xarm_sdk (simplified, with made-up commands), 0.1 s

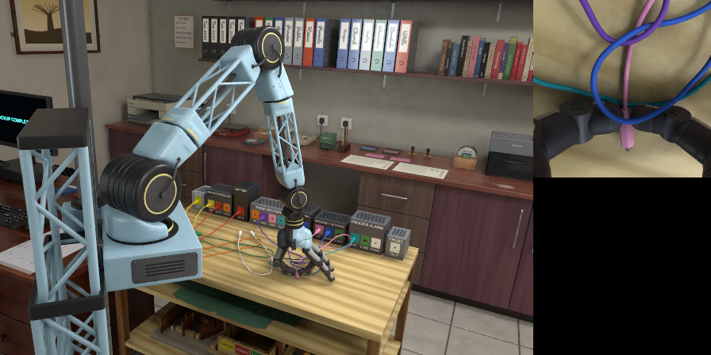R 558 211 804, 8 -4 -100, 89 -44 9, 4, tips 0 -11 157, 30 116 164, 0 16 158, -30 117 163. Base. Camera -9 -986 1565, 33 89 -31, 94 -34 4
arm.set_servo_cartesian([557.9, 210.7, 804.2, 175.1, 0.0, 63.8])
arm.set_gripper_position(23)
arm.move_thumb(0.0, -11.2, 156.8)
arm.move_index(30.3, 115.8, 163.9)
arm.move_middle(0.0, 16.3, 158.4)
arm.move_ring(-30.3, 116.7, 163.4)
base.move(0.0, 0.0, 0.0)

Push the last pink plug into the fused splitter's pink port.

arm.set_servo_cartesian([561.0, 218.6, 806.2, 175.0, 0.0, 63.8])
arm.set_gripper_position(0)
arm.move_thumb(0.0, -10.1, 156.4)
arm.move_index(30.3, 108.5, 169.3)
arm.move_middle(0.0, 14.3, 158.0)
arm.move_ring(-30.3, 108.5, 169.0)
base.move(0.1, 0.0, 0.0)
